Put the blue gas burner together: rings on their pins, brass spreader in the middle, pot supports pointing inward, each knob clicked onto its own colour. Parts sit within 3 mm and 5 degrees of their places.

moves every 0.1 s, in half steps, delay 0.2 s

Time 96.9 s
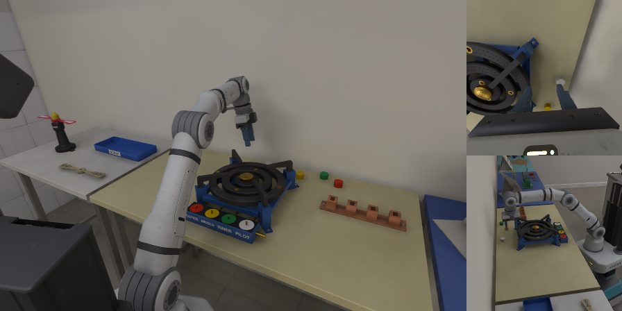C525 R515605503518598496522500598050e472558419

R540508515500432506500
R537508515500432506500
R537508515498434507500
R539514513497434505500
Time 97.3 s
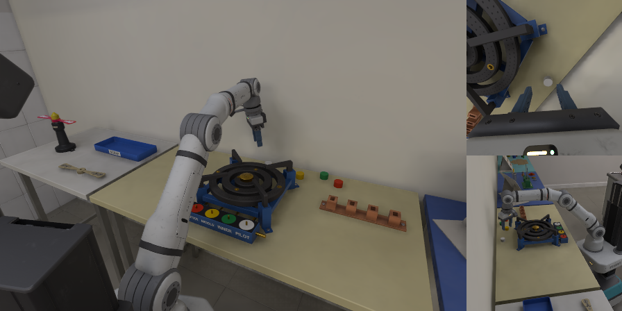C525 R524607506514599504472500596050e477561420

R539524513497432505500
R532540512497440505500
R524570508497460503500
R511580503500478500500
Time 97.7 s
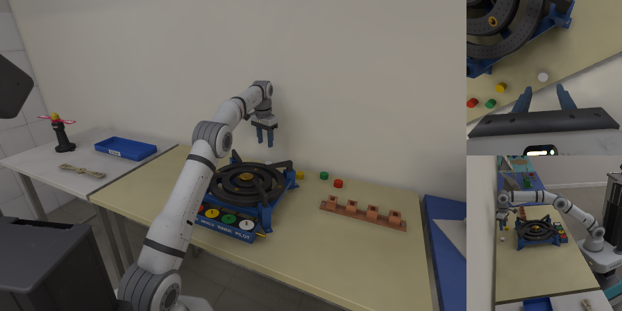C525 R532614509506600506429500570050e484569425

R503564500500490500500
R501540499
R500522500
hold
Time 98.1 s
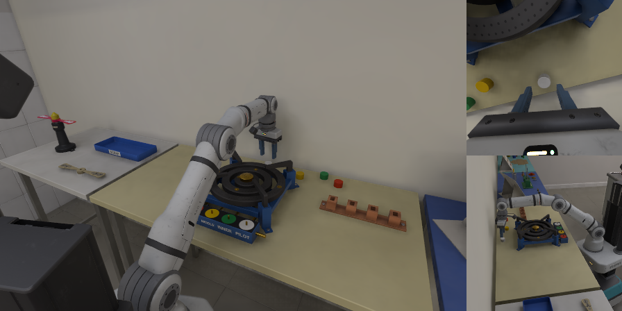C525 R533626510506600506424500565050e485570424

hold
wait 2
R500508500
R501520501
R501534501
